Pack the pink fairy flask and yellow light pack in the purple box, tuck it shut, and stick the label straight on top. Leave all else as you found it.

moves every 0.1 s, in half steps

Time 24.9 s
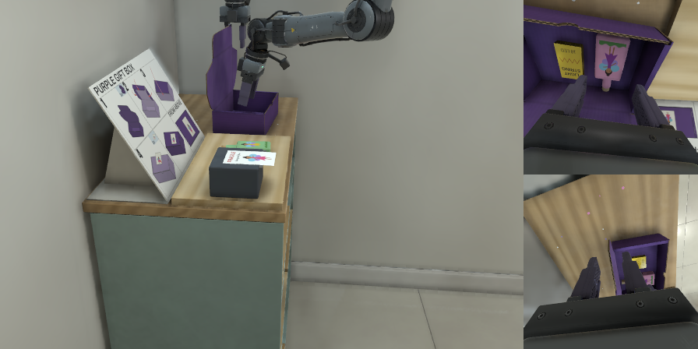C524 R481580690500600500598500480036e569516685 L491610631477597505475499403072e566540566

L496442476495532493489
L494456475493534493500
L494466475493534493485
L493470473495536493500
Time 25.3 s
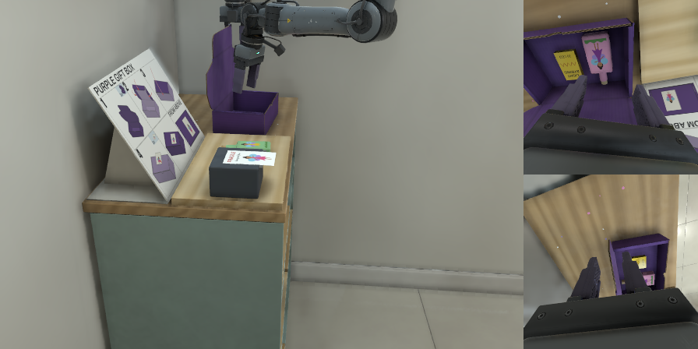C524 R481580690500600500598500480036e569516685 L489598625484599506448497414072e567540564

L495470472495536493480
L495470472493534493500
L496470473493534493486
L493468473494534495500
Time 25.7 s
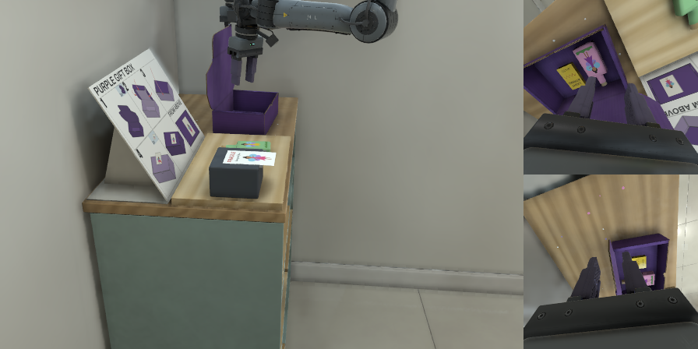C524 R481580690500600500598500480036e569516685 L489592619491599505427497432047e569540566

L493470473494534495496
L492472474494534495500
L488474476495534493497
L485474479495536493500
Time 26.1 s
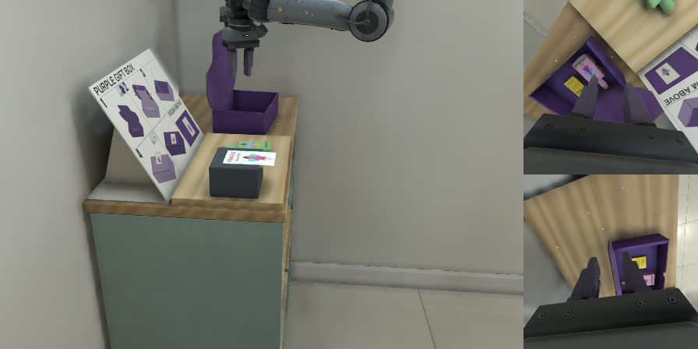C524 R481580690500600500598500480036e569516685 L486585613497600503411498454040e569540571

L482476481494536495497
L476480483495534496500
L471484486496534498500
L463488492496536498500
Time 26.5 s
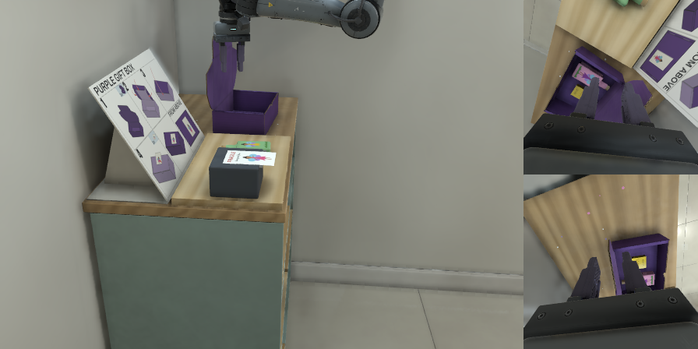C524 R481580690500600500598500480036e569516685 L481581609500600500402500480037e563538575

L456492497499536498500
L453494499500536500500
L451496503500536500500
L446498503500534500500
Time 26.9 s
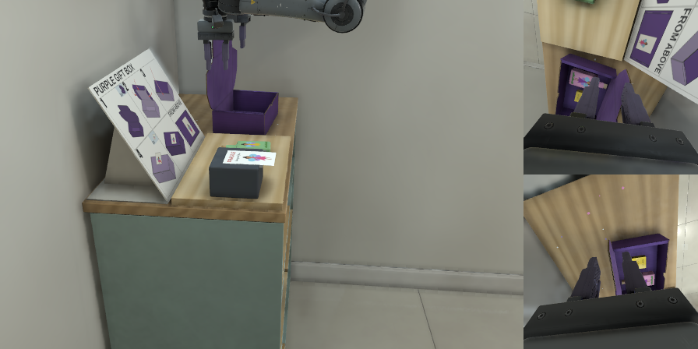C524 R481580690500600500598500480036e569516685 L470580610501600500400501509037e553535578

L448498502500532500500
L468498500500520500500
hold
hold
